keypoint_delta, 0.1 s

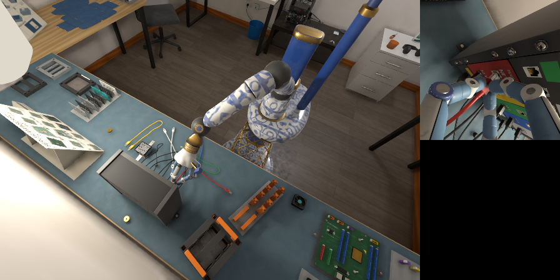R -90 772 271, -38 70 -60, -92 -36 16, 8, tips 0 -15 146, 6 4 143, -12 7 146. Base. Camera 953, 6 85 52, 100 -7 0

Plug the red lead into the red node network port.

R500500499492497502507503500t500505497i500500500m504493497 B500500500
